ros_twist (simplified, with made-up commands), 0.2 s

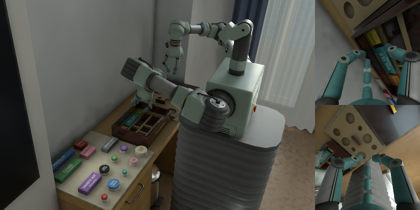R 419 -338 227, 0 0 -100, -94 -34 0, 26, tips 0 -21 147, 18 10 147, -18 10 147. L 527 -125 87, 50 -11 -86, -86 1 -50, 36, tips 0 50 147, 12 -6 147, -12 -8 147. Base. Camera -150 1165 985, 34 -78 -52, -90 -42 5

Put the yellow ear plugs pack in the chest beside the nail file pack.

right_twist: {linear: {x: 0.000, y: 0.000, z: 0.000}, angular: {x: 0.00, y: 0.00, z: 0.00}}
right_gripper: {position: 0.026}
right_thumb: {thumb_x: 0.000, thumb_y: 0.000, thumb_z: 0.000}
right_index: {index_x: 0.000, index_y: 0.000, index_z: 0.000}
right_middle: {middle_x: 0.000, middle_y: 0.000, middle_z: 0.000}
left_twist: {linear: {x: 0.026, y: 0.218, z: 0.055}, angular: {x: 0.01, y: 0.20, z: 0.04}}
left_gripper: {position: 0.036}
left_thumb: {thumb_x: 0.000, thumb_y: 0.000, thumb_z: 0.000}
left_index: {index_x: 0.000, index_y: 0.000, index_z: 0.000}
left_middle: {middle_x: 0.000, middle_y: 0.000, middle_z: 0.000}
cmd_vel: {linear: {x: 0.000, y: 0.000}, angular: {z: 0.00}}
